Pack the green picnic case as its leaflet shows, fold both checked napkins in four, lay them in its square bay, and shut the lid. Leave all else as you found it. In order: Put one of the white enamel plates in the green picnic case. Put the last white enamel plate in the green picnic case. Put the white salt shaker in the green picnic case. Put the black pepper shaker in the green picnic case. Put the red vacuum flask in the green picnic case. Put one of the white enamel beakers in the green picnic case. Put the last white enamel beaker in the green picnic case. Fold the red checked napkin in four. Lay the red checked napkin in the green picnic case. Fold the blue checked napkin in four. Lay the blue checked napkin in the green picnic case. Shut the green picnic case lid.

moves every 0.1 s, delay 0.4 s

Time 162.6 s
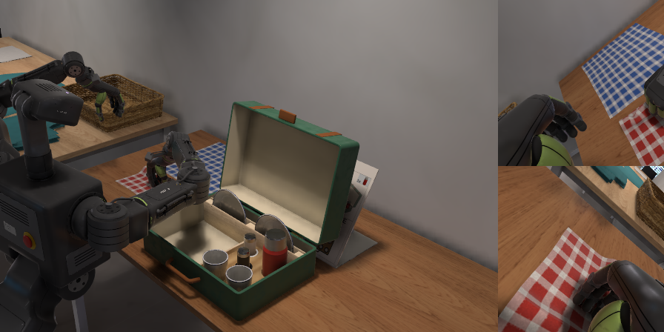C527 R425755699500600500431500572034t515516624i521567625m504565625r488561622l472563609e464706610 L387698717500600499426500433050t515486625i521421625m504421625r487420622l472418609e300677682

Rm500496500r500495500l500495500
R501503497i500495500m500496500r500495500l500495500
Ri500495500m500496500r500495500l500495500
Ri500495500m500495500
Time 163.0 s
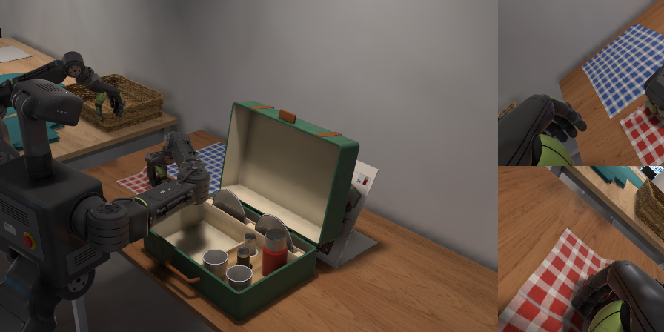C527 R425755699500600501431500572029t515516624i521562626m504560625r488554622l472556609e464706610 L387698717500600499426500433050t515486625i521421625m504421625r487420622l472418609e300677682

Ri500494500m500495500
Ri500496500m500495500
Ri500499499m500495500
R502503497t500510500i500496499m500500499
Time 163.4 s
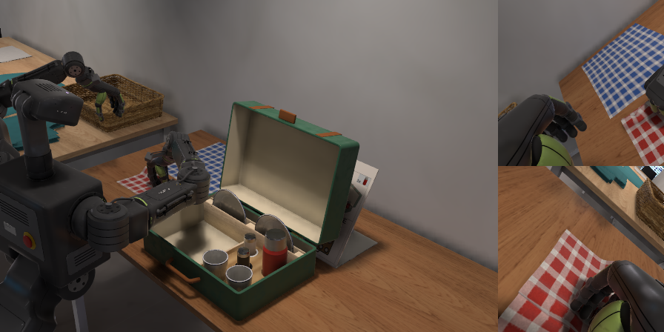C527 R425755699500600500431500572025t515516624i521557626m504554625r488548622l472550609e464706610 L387698717500600499426500433050t515486625i521421625m504421625r487420622l472418609e300677682

Rt501517499i499492498m500499499
Rt501522496i499489496m500498498
Rt501521495i499488495m500494498
Ri499492497
